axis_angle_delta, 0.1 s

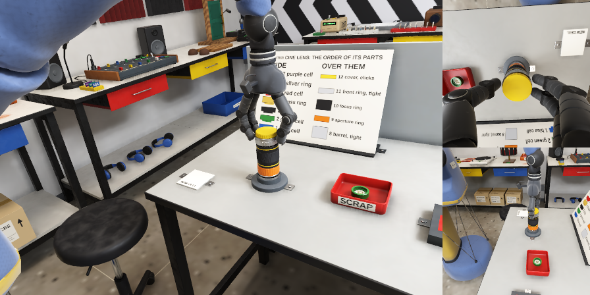R 628 -503 149, -1 0 -100, 40 92 0, 60, tips 0 -42 176, 15 41 178, -15 40 178. Camera -87 -674 468, 83 35 -43, 33 -93 -12

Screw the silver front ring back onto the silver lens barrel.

position: 0.1 0.0 0.1; rotation: 0.01 -0.02 1.00 23.5; gripper: 6.0; thumb: 0.0 0.0 0.0; index: 0.0 0.0 0.0; middle: 0.0 0.0 0.0
